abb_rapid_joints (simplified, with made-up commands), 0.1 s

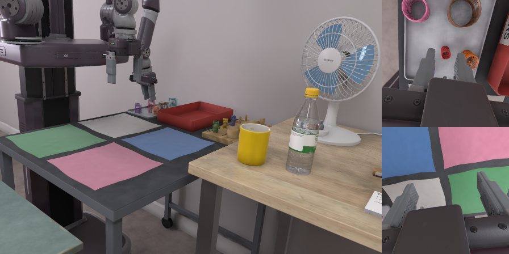R joints -31 20 20 113 0 28 31, 350 -12 245, 0 0 -100, 0 -100 0, 94. L joints 87 5 85 106 1 -31 0, 68 381 79, 1 27 -96, 100 -4 0, 32. Torso joints 818. Base. Camera 1158 -701 421, -58 76 -30, 78 62 7
T_ROB_R: MoveAbsJ [-31.3,19.6,19.7,112.6,0.0,28.1,31.3], v10, fine, tool0;
T_ROB_R: g_MoveTo 94.0;
T_ROB_L: MoveAbsJ [87.2,4.6,85.3,105.9,0.6,-31.4,0.0], v10, fine, tool0;
T_ROB_L: g_MoveTo 32.5;
Set_torso [817.5];
Set_base [0.0,0.0,0.0];

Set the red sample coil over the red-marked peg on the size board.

T_ROB_L: MoveAbsJ [86.6,4.8,85.3,105.5,1.0,-31.3,0.2], v30, fine, tool0;
Set_base [0.1,-0.1,0.0];
